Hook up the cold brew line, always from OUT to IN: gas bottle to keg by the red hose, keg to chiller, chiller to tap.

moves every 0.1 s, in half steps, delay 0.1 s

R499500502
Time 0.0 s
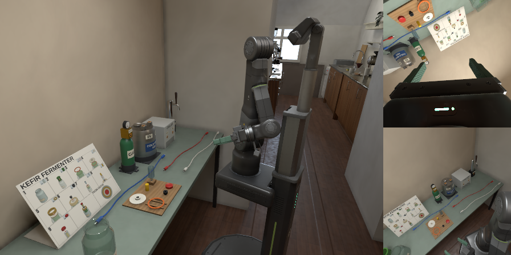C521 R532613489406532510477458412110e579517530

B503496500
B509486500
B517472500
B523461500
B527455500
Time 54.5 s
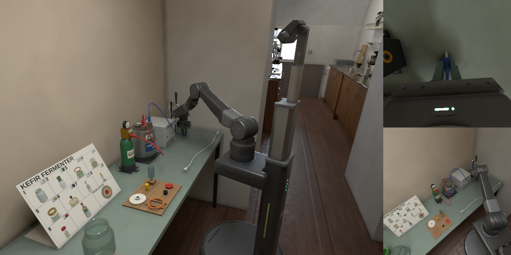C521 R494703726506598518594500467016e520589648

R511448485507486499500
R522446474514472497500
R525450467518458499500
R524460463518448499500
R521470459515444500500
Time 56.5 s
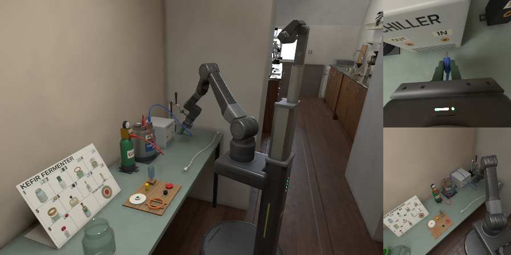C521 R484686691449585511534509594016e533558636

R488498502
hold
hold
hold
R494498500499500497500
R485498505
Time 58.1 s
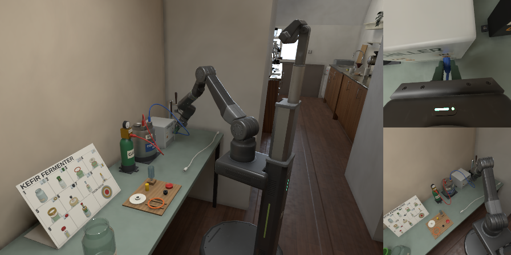C521 R475686695450586510534509594016e527562635

R460492512
hold
hold
R477494508504500506500
R490496504502500505500
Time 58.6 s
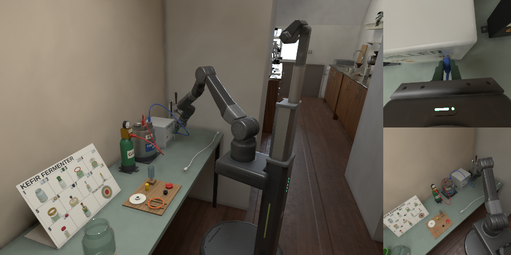C521 R475686695450586510534508594016e527562635

R497498501501500503500
R503498497500500500500
R503498497
hold
hold
hold
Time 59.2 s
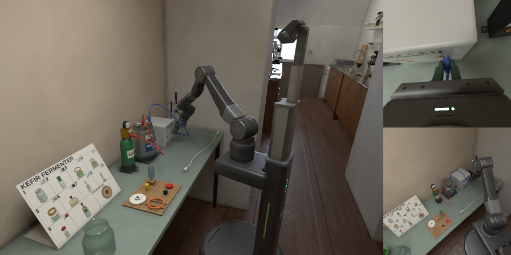C521 R475686695450586510534508594016e527562635

R502498496500500500516
R501498498
R501498498
R501496498
R501494498
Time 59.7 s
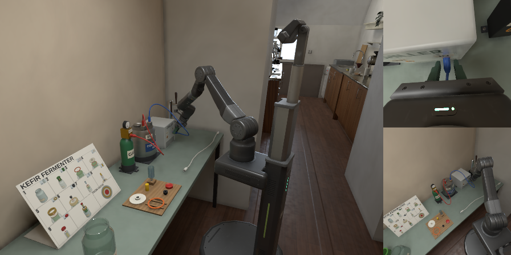C521 R475686695450586510534508594032e528562635

R503492497
R510482496
R521468496
R536452496500502500500
R552442500499508497500
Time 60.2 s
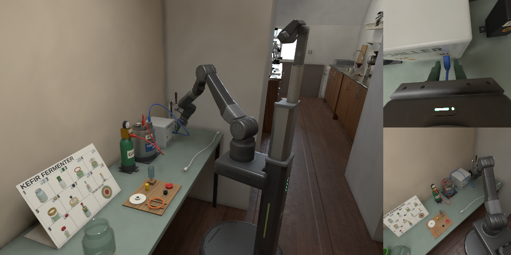C521 R478681694450586511534508594032e532556633

R576442515499524493500
R597452532497538486500
R604468541496548483500
R604480548497556481500
R601492553499560482500
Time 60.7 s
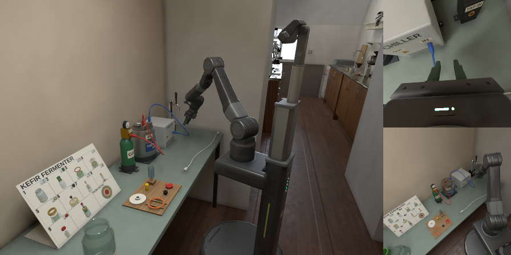C521 R502669702464591522562506578032e542546629

R600500555503560484500
R600506557505560487500
R600510557508562490500
R598516556509560493500
R597520558512560496500
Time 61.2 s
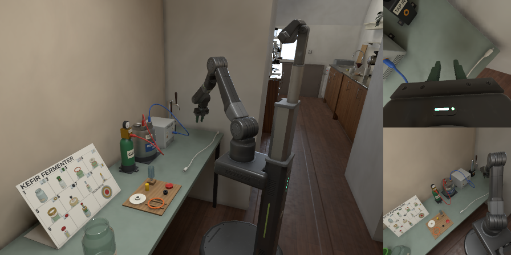C521 R529670717492593537595495532032e547549635

R597526558513560499500
R595530557514556502500
R595536557516554504500
R592544554515550506500
R576554545513538505500
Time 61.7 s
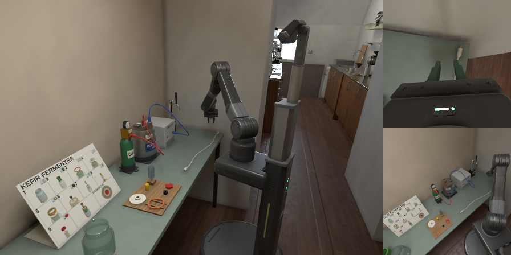C521 R555678733513588546598497479032e555560648

R560558534509526504500
R534556517504514502500
R516546504
R503526499
R501506498
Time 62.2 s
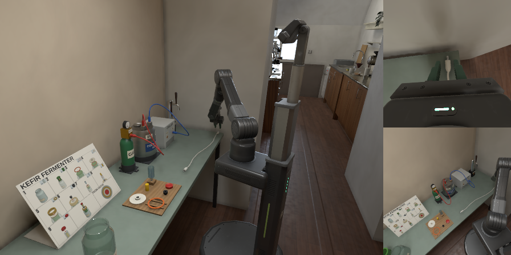C521 R566693740519586547593500462032e559571657

hold
hold
R500518496500504500500
R500538496500506500500
R500546496500504500500
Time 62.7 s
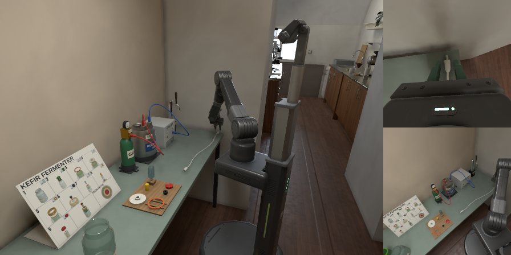C521 R566697740520586547592500460032e558574658

R502542496
R501530498
R499518497
hold
hold
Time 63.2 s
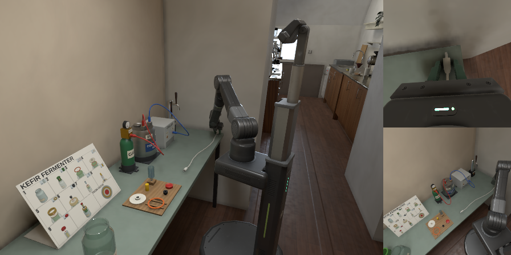C521 R566705739521586546592500460032e559579661

R501498498
R501498498500502500468
hold
hold
hold
hold
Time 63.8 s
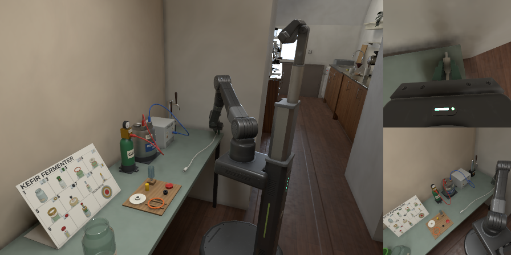C521 R566705739521586546591500459016e559579661

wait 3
R501482498
R498462495502498501500
R491440485500496500500
R478424475498492499500
R455418464494482498500
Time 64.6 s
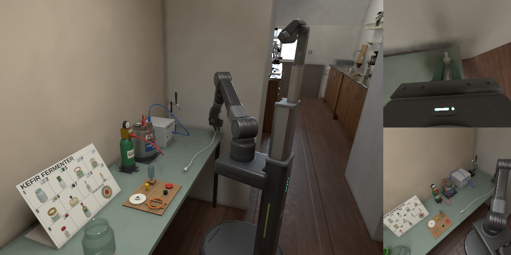C521 R563693737519586547593500462016e557570656

R433420457493472495500
R417428459492464494500
R410436462491460496500
R405442462489458500500
R404450460488454502500
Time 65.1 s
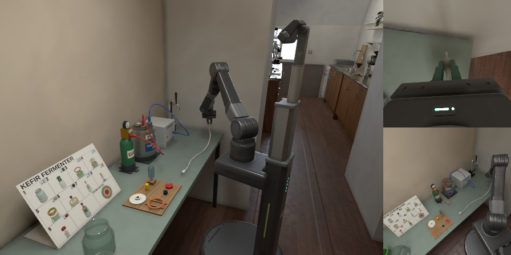C521 R541675727507589544600495495016e548554640

R404460455489452506500
R406468450488452508500
R407478443489450511500
R409486438489450511500
R413496433490450513500
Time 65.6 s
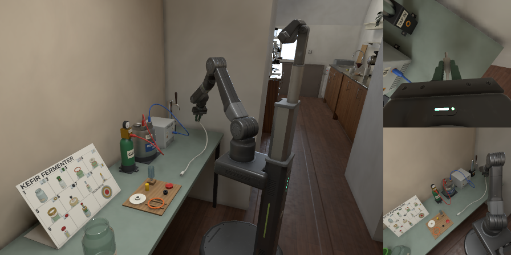C521 R515667713482593533591504540016e543547630

R417504428491450516500
R424514423492450518500
R430520419493452521500
R433528416494454524500
R437534413494454524500
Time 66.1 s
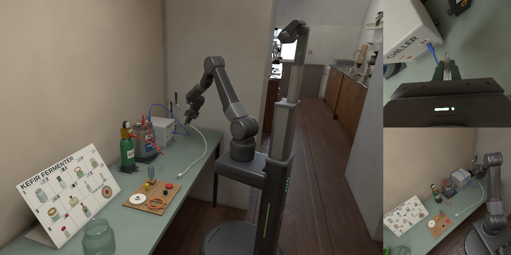C521 R494671692455588513562521575016e540547628

R443540409495458522500
R449544409496464520500
R458546415494474515500
R467544428492482508500
R475532451493488501500
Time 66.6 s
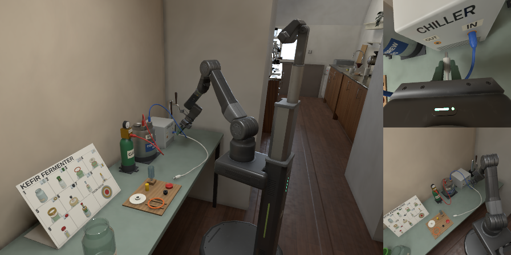C521 R480683670441580493534532589016e533553631

R479520472494494498500
R479508489
R480502500
R488500502
R497500501
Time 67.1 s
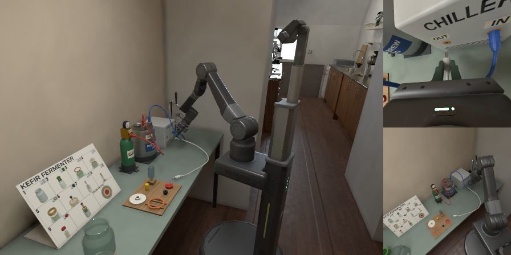C521 R474686667442581490532534589016e529556631

hold
hold
R494498504
R485498511499502497500
R481498509
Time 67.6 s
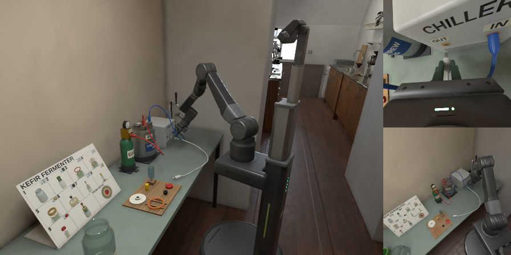C521 R473686668442581490532534588016e528557631

R482498507
R485500505
R486502503
R483500504
R480498507502500501500
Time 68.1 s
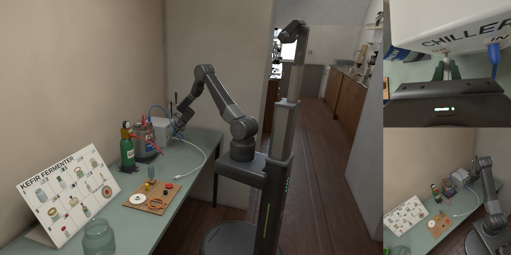C521 R468686670443581489532534588016e526559631

R475498509503502503500
R467496512504504506500
R464494513504504506500
R459492515505504509500
R461492516
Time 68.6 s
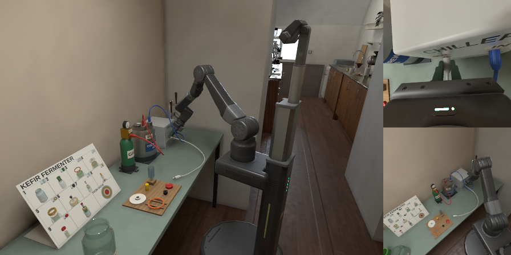C521 R466686671443581490533534588016e524560631

hold
hold
R479494509504504506500
R490496504501502503500
R497498501500502500500
R503498499500500500500
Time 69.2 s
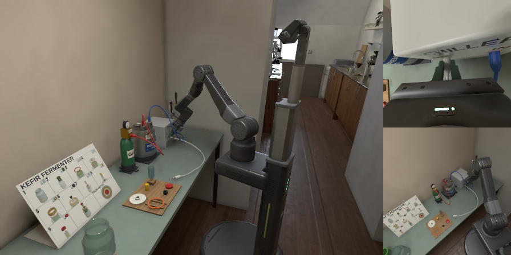C521 R466686671443582489533534588016e524560631

R503498497
hold
hold
hold
R501498498500500500516
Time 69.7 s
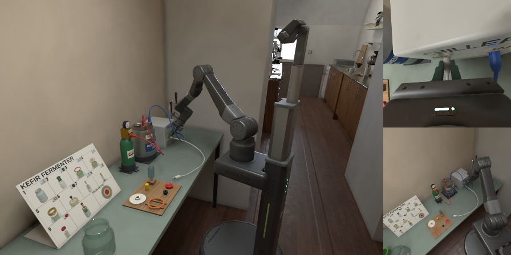C521 R466686671443582489532534588016e525560631

hold
hold
R503496499
hold
R504492500
